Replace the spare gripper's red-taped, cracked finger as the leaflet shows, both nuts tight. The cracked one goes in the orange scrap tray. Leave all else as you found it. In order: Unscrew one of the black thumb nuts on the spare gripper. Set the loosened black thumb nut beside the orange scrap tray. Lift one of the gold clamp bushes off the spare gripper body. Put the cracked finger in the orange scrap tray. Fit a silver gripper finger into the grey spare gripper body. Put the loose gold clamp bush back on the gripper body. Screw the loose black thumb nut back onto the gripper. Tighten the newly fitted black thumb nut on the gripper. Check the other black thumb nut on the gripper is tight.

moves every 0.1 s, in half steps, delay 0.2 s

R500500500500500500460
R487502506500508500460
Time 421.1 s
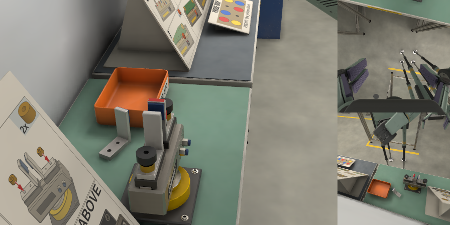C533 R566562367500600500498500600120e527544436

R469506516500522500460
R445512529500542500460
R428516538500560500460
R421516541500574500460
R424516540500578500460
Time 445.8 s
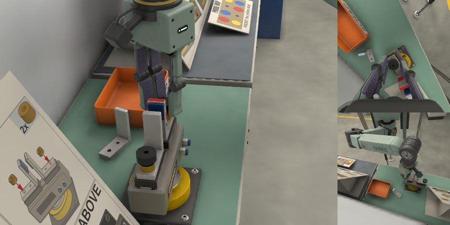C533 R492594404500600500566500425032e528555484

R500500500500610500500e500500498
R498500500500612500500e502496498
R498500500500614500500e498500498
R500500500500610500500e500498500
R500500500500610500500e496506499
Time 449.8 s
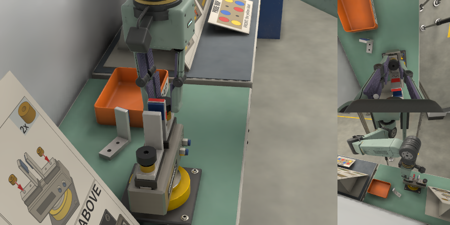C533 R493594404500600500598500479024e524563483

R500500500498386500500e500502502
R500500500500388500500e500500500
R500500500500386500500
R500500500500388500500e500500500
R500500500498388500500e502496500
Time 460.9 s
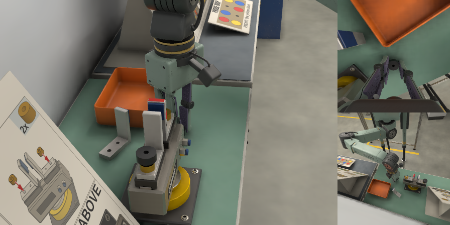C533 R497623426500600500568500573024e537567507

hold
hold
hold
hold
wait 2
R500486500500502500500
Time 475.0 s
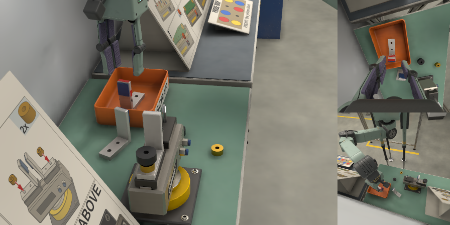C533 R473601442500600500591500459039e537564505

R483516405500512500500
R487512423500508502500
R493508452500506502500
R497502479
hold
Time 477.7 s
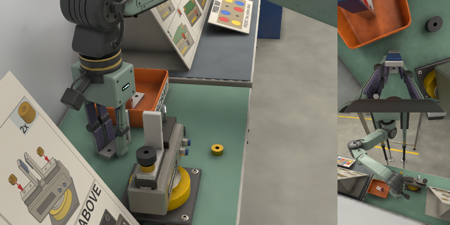C533 R469624417500600500586500449024e523572489

hold
hold
R500496500
R500478500500510500500
R500456500500522500500
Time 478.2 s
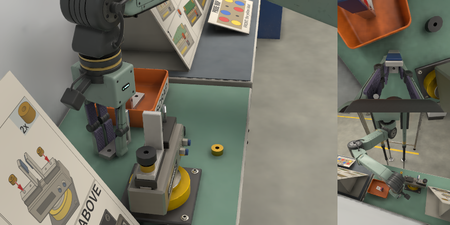C533 R469624417500600500586500449023e523572489

R500442500500546500500
R500438500500566500500
R500442500500576500500
R502446500500578500500
R504450499500578498500
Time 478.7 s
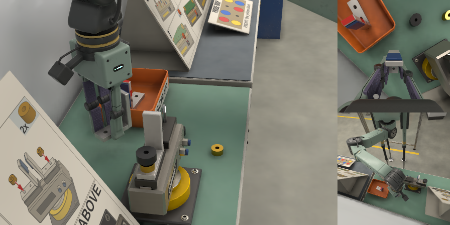C533 R469613417500600500566500425023e525565487

R507454495500576498500
R509458491500578500500e505482493
R514460490500580500500e503488494
R520464489500580500500e507480493
R522466485500578500500e503488492
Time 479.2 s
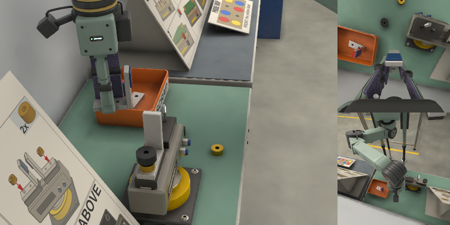C533 R470600416500600500500500400023e527556484

R527468482500578500500e503488492
R529474480500578498500e499494492
R531478478500578498500e501494494
R536482477500580498500e503490494
R538484475500578500500e501494494
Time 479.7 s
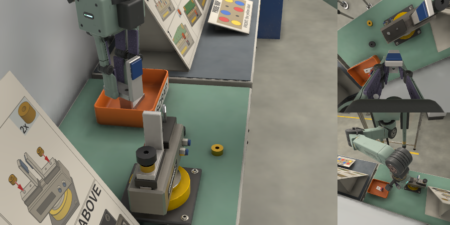C533 R477591412500600500434500425023e529553483

R542486472500580500500e505488495
R545492468500578498500
R545498470500572498500e509480493
R533514478500554500500e496508499
R520526487498536500500e491518505
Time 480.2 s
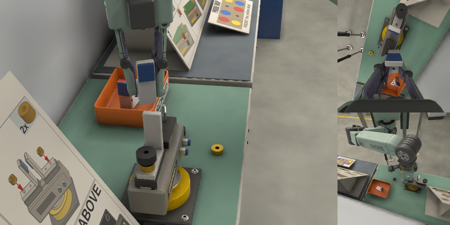C533 R487588405500600500401500487023e530549481

R507522493498518498500
hold
R500500500
hold
hold
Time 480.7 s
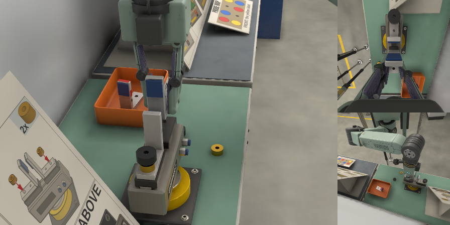C533 R492591401500600500401500516023e529551481

R500502500
R500504500
R500508502
R500508502
R500510500
R500510498
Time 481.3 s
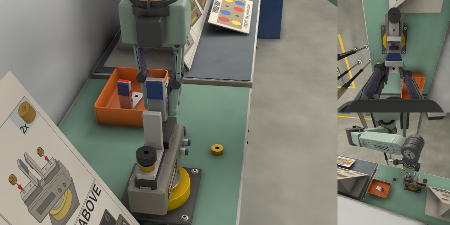C533 R492593401500600500401500516023e529551482

hold
hold
hold
R500510502
R500520502
R500524500
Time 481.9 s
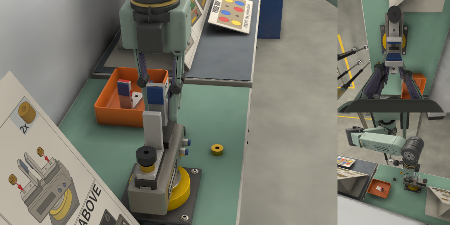C533 R492594401500600500401500516023e529552482

R500524500
R500520500
R500512500
R500506500
hold
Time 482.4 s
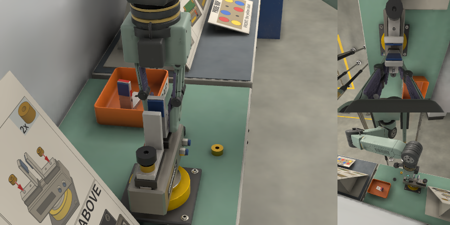C533 R492600401500600500401500516023e528554483

hold
R500500500500500500512
hold
hold
hold
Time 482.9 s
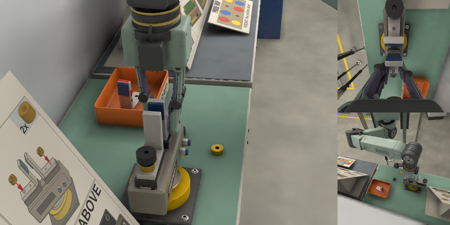C533 R492601401500600500401500516025e528554483

hold
hold
R500488500
R500466500
R506450503500494500500
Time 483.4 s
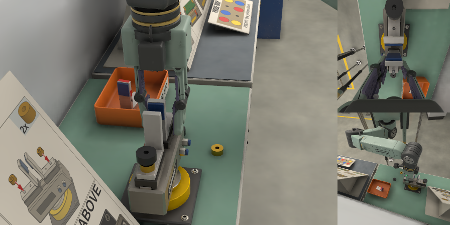C533 R492600401500600500401500516035e528554483

R513448508500484500500
R528460518500468500500
R546476529500448500500e509510534
R558492534500434500500e506526543
R556504534500428500500e504532541
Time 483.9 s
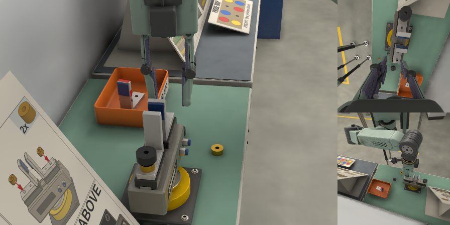C533 R496589404500600500400500499035e531550484

R552516532502426500500e501540538
R546528529502426500500
R537544521500424498500
R526556516500424498500e500536526
R515564508500424498500e503528523
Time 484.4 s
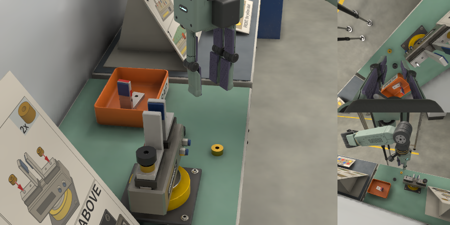C533 R510593412499600500422499438035e532559495

R507570505500426500500e505520519
R502568500500436500500e498526512
R500556500500452500500e493532507
R502538500500470500500e492530503
R500518500500486500500
